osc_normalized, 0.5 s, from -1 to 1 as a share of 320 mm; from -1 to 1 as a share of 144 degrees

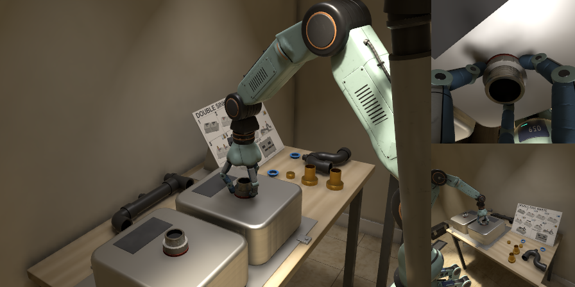R 462 -57 142, 0 1 -100, -83 -55 -1, 51, tips 0 -33 146, 36 11 146, -19 22 145. Base. Camera -203 741 725, 64 -66 -39, -73 -68 -5

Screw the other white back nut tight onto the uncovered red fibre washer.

[0.001, 0.002, 0.000, -0.002, 0.000, -0.044, 0.50, 0.000, 0.000, 0.000, -0.009, 0.025, 0.003, -0.013, -0.027, -0.004, 0.000, -0.001, 0.000]
